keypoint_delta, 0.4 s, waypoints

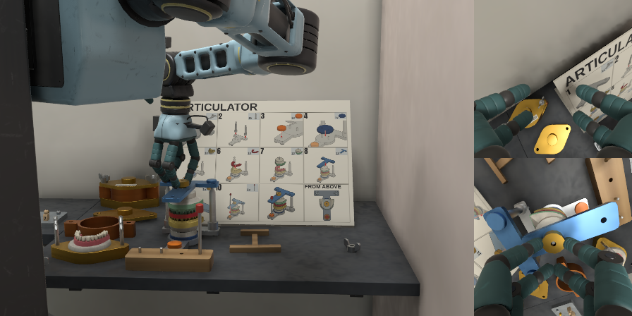R -130 265 1172, -5 100 2, -53 -1 -85, 21, tips 18 -18 131, 19 19 131, -19 7 127, -19 -6 127. L -171 129 1409, 31 79 53, 78 11 -62, 49, tips 18 33 116, 19 -33 116, -19 -32 116, -19 32 116. Base. Camera 398, 0 19 98, 100 1 0

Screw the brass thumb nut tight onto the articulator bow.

R511502506514500472506500542t500516494i500476490m500490495r500510495 L500500500504501498497500503t500499500i500500500m500500500r500500501 B500500500
